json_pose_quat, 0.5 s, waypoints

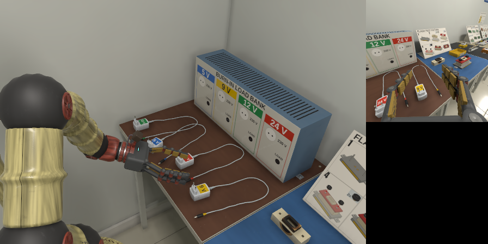R 423 76 187, 71 -64 -30, -67 -74 0, 86. Base. Camera -22 -417 883, 53 59 -62, 75 -66 1
{"arm": {"position": [0.423, 0.076, 0.187], "rotation": [0.213, 0.752, -0.289, 0.552], "gripper": 0.086}, "base": [0.000, 0.000, 0.000]}

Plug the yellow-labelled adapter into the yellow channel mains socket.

{"arm": {"position": [0.432, 0.094, 0.105], "rotation": [0.096, 0.815, -0.150, 0.552], "gripper": 0.064}}
